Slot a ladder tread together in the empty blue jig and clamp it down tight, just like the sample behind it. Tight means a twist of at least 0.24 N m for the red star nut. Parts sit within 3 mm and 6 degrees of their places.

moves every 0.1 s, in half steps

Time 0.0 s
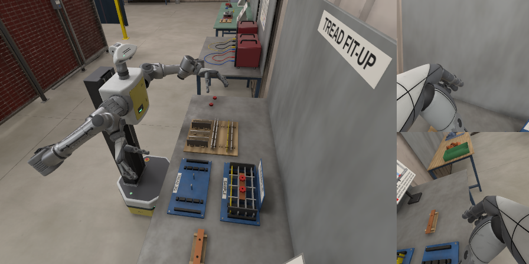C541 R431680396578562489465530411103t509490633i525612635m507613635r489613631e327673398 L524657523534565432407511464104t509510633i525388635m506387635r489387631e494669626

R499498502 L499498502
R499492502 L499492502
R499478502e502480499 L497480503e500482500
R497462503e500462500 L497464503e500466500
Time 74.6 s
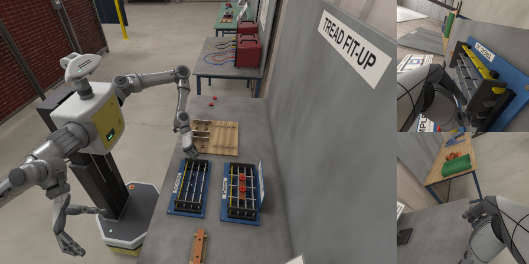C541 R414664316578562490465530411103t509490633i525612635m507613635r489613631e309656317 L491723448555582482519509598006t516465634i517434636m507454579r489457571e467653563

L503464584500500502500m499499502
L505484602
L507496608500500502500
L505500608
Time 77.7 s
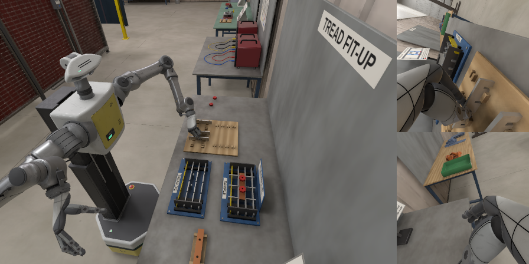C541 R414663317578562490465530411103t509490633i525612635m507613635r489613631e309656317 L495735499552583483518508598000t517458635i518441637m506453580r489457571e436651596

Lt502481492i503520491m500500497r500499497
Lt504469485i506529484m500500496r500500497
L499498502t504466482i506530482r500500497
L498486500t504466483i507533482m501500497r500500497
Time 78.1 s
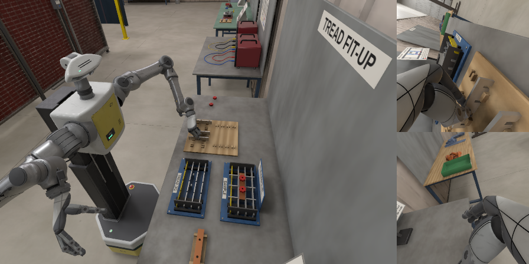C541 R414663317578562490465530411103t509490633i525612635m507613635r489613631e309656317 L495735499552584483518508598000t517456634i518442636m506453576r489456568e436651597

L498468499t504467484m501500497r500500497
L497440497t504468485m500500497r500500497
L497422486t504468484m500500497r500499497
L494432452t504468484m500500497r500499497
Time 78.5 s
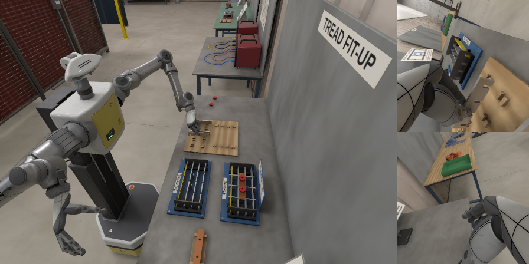C541 R414663317578562490465530411103t509490633i525612635m507613635r489613631e309656317 L495722497553583483518508598000t517456634i518442636m507453572r489456564e436641596

L491454416t504467484m500500497r500499497
L490478395t504467484m500500497
L489492391t504468484m500499497r500499498e578512435
L488496389t504468484i507534481r500498499
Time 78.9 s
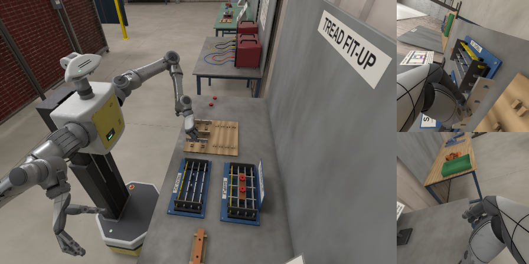C541 R414663317578562490465530411103t509490633i525612635m507613635r489613631e309656317 L493718474552584484518508598000t517456634i518442636m507452569r489454561e450640585

L488496389t504468484
L486496390t504468484
L486496390t504468484
L488496389t504468484
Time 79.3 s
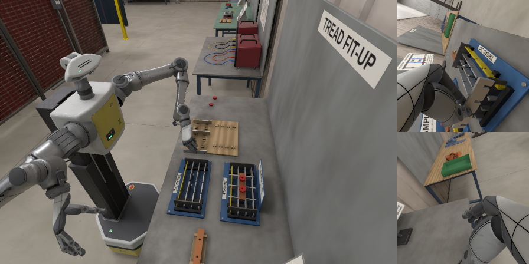C541 R414663317578562490465530411103t509490633i525612635m507613635r489613631e309656317 L490718450552584484518508598000t517456634i518442636m507452568r489453560e465644567

L488498389t504468484e556516395
L488498389t504468484
L486496390t504468484
L489494391t504468484
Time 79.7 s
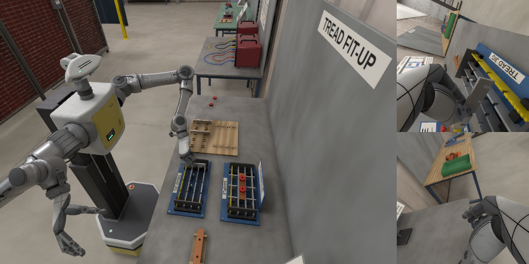C541 R414664316578562490465530411103t509490633i525612635m507613635r489613631e309656317 L487718426552584484518508598000t517456634i518442636m507452568r489453560e476647543

L489496391t504468484
L489498391t504468484e522508385
L487500394t504468484
L489512410t504468484
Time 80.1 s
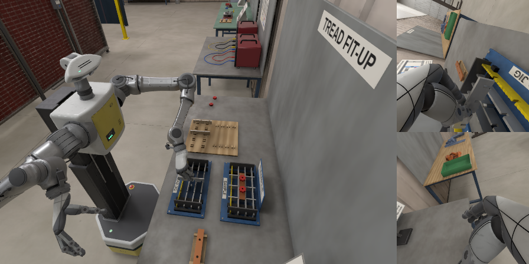C541 R414664316578562490465530411103t509490633i525612635m507613635r489613631e309656317 L485719403552584484518508598000t517456634i518442636m507452568r489453560e480648519

L493524432t504468484
L496530462t504468484
L497526486t504468484
L498514500t503468484
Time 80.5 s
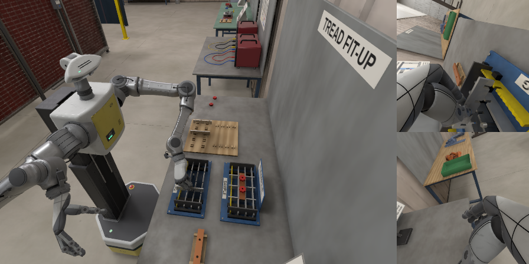C541 R414664316578562490465530411103t509490633i525612635m507613635r489613631e310656317 L484725395552584484518508598000t517456634i518442636m507452568r489453560e480655510

L499504502t503468484
Lt503468484
Lt503468484
Lt503468484
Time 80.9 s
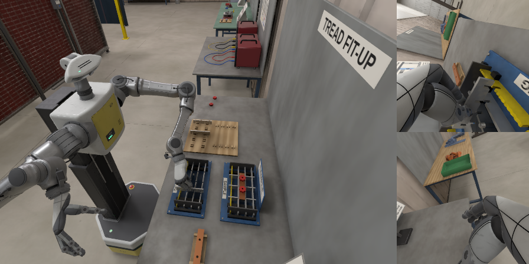C541 R414664316578562490465530411103t509490633i525612635m507613635r489613631e309656317 L484726395552583483518508598000t517456634i518442636m507452568r489453560e479656510

L501500504498502500500t503468484
L501502504494504501500t503468484
L501504504t503468484
L499508502t503468484
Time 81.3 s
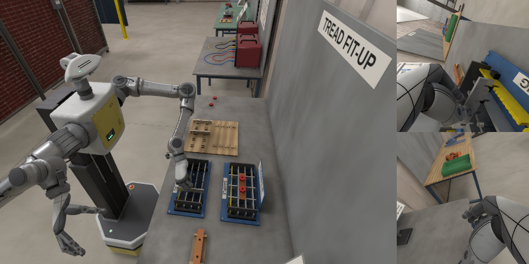C541 R414663317578562490465530411103t509490633i525612635m507613635r489613631e309656317 L485727395552583480520511597000t517456634i518442636m507452568r489453560e479659512

L498508500t503468484
L496508501t503468484
L497508503t503468484
L499508504t503468484
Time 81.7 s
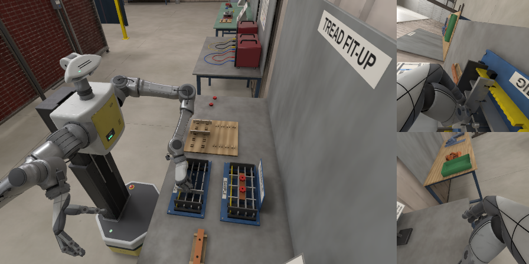C541 R414664316578562490465530411103t509490633i525612635m507613635r489613631e309656317 L484729395551583480520511597000t517456634i518442636m507452568r489453560e479661511

L499508502t503468484
L499508502t503468485
L499508502t503468485
L497508503t503468485
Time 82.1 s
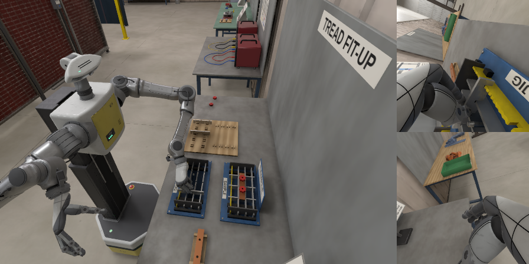C541 R414664316578562490465530411103t509490633i525612635m507613635r489613631e309656317 L485731395551583480520511597000t517456634i518442636m507452568r489453560e479663512

L497508503t503468484
L497508503t503468484
L499508502t503468484
L499508502t503468484
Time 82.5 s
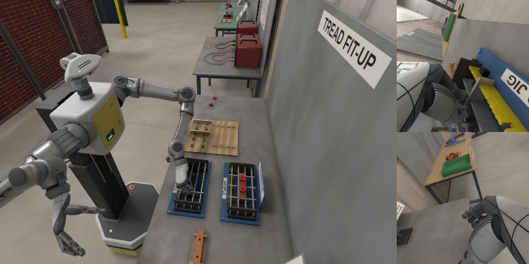C541 R414664316578562490465530411103t509490633i525612635m507613635r489613631e309656317 L484734395551583480520511597000t517456634i518442636m507452568r489453560e478665512

L499508502t503468484
L499506502t503468484
L499502502t503468485e500496494
L499500502t503468485
